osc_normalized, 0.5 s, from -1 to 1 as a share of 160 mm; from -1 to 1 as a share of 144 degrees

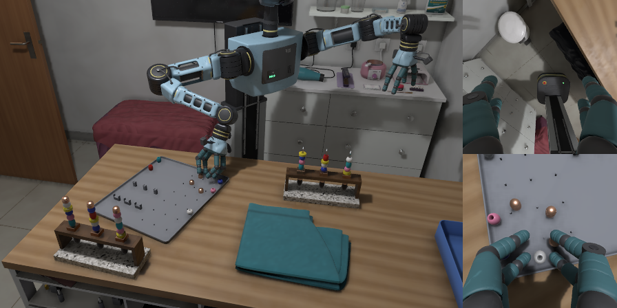R 268 -495 880, 9 -50 -86, -98 -18 0, 27, tips 19 -21 131, 19 22 131, -19 22 131, -19 -21 131. L 561 184 1140, 0 0 -100, 0 -100 0, 112, tips 19 66 131, 19 -66 131, -19 -66 131, -19 66 131. Base. Camera 1225 -1138 1657, -67 53 -52, 62 78 0

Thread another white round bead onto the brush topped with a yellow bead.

[0.000, 0.000, 0.000, 0.000, 0.000, 0.000, 0.82, 0.000, 0.061, 0.000, 0.000, -0.055, -0.002, 0.000, -0.050, 0.001, 0.000, 0.058, 0.000, 0.000, 0.000, 0.000, 0.000, 0.000, 0.000, -1.00, 0.000, 0.000, 0.000, 0.000, 0.000, 0.000, 0.000, 0.000, 0.000, 0.000, 0.000, 0.000, 0.000, 0.000, 0.000]
